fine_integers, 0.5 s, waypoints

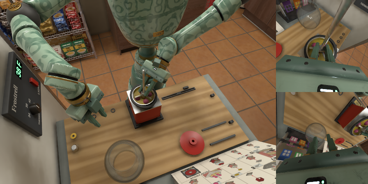R 510 -381 263, 19 19 -96, -70 72 0, 31. L 419 -185 196, 37 -67 -64, -88 -48 0, 20. Base. Camera 787 -321 792, -53 16 -84, 34 94 -4
50998,-38108,26289,-10850,26764,1465,3057,41894,-18497,19604,21571,-12820,10083,1962,0,0,0

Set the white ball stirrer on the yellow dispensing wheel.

48124,-34806,25026,-11632,26483,1520,1715,41559,-18107,20305,21457,-12949,10020,3164,2,-1,0
